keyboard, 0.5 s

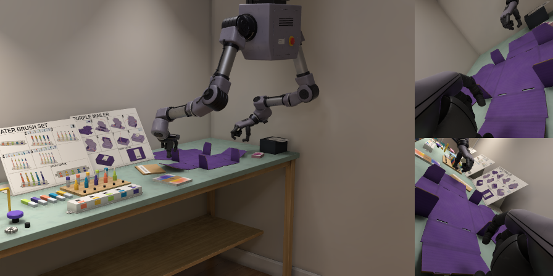R 174 615 3029, -27 96 -7, -92 -27 -27, 25, tips 16 19 108, 23 74 110, 5 43 74, -11 40 66, -27 38 60. L -173 616 2686, 6 96 27, -19 28 -94, 25, tips 16 -19 108, 23 -74 109, 5 -44 74, -11 -40 66, -27 -38 60. Base. Camera 693, 0 19 98, 100 0 0

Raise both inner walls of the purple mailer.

R> d6 f63 s7 k1 e4 j2 L> a6 f63 s8 i2 e2 l1 x1
